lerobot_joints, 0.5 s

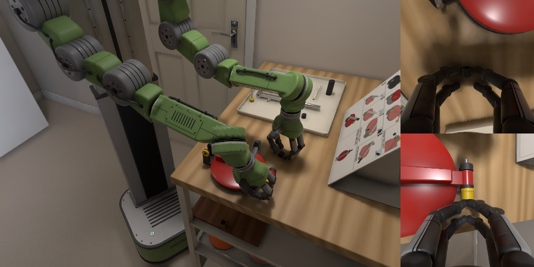R joints -27 38 27 15 43 -77 10, 616 165 31, 10 41 -90, 82 47 31, 0, tips 18 -5 146, 18 4 147, -18 4 146, -18 -6 146. L joints 18 -2 55 44 40 -119 34, 516 343 15, 0 1 -100, -98 -20 0, 27, tips 18 22 146, 18 -21 147, -18 -21 146, -18 21 146. Torso joints 804. Base. Camera 968 -202 671, -68 35 -64, 51 86 -7
{"right_j1.pos": -26.9, "right_j2.pos": 38.5, "right_j3.pos": 27.4, "right_j4.pos": 15.4, "right_j5.pos": 42.6, "right_j6.pos": -77.3, "right_j7.pos": 9.9, "right_grip.pos": 0, "right_thumb_x.pos": 18.5, "right_thumb_y.pos": -5.2, "right_thumb_z.pos": 146.1, "right_index_x.pos": 18.4, "right_index_y.pos": 4.5, "right_index_z.pos": 146.7, "right_middle_x.pos": -18.4, "right_middle_y.pos": 3.8, "right_middle_z.pos": 146.2, "right_ring_x.pos": -18.4, "right_ring_y.pos": -6.0, "right_ring_z.pos": 146.2, "left_j1.pos": 18.2, "left_j2.pos": -2.4, "left_j3.pos": 55.4, "left_j4.pos": 43.6, "left_j5.pos": 39.8, "left_j6.pos": -118.8, "left_j7.pos": 33.8, "left_grip.pos": 21, "left_thumb_x.pos": 18.2, "left_thumb_y.pos": 21.7, "left_thumb_z.pos": 146.1, "left_index_x.pos": 18.4, "left_index_y.pos": -21.3, "left_index_z.pos": 146.5, "left_middle_x.pos": -18.4, "left_middle_y.pos": -21.2, "left_middle_z.pos": 145.7, "left_ring_x.pos": -18.4, "left_ring_y.pos": 20.8, "left_ring_z.pos": 145.7, "t1.pos": 803.9, "forward.pos": 0.0, "left.pos": 0.0, "turn_left.pos": 0.0}

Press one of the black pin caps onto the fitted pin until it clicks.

{"right_j1.pos": -26.9, "right_j2.pos": 38.5, "right_j3.pos": 27.4, "right_j4.pos": 15.4, "right_j5.pos": 42.6, "right_j6.pos": -77.3, "right_j7.pos": 9.9, "right_grip.pos": 0, "right_thumb_x.pos": 18.5, "right_thumb_y.pos": 13.7, "right_thumb_z.pos": 135.1, "right_index_x.pos": 18.4, "right_index_y.pos": -23.6, "right_index_z.pos": 128.7, "right_middle_x.pos": -18.4, "right_middle_y.pos": -24.1, "right_middle_z.pos": 129.1, "right_ring_x.pos": -18.4, "right_ring_y.pos": 21.2, "right_ring_z.pos": 129.2, "left_j1.pos": 18.8, "left_j2.pos": -2.4, "left_j3.pos": 55.5, "left_j4.pos": 43.3, "left_j5.pos": 39.2, "left_j6.pos": -118.6, "left_j7.pos": 35.5, "left_grip.pos": 18, "left_thumb_x.pos": 18.2, "left_thumb_y.pos": 18.4, "left_thumb_z.pos": 146.6, "left_index_x.pos": 18.4, "left_index_y.pos": -18.5, "left_index_z.pos": 146.7, "left_middle_x.pos": -18.4, "left_middle_y.pos": -19.1, "left_middle_z.pos": 146.3, "left_ring_x.pos": -18.4, "left_ring_y.pos": 19.0, "left_ring_z.pos": 146.5, "t1.pos": 803.9, "forward.pos": 0.1, "left.pos": -0.1, "turn_left.pos": 0.0}
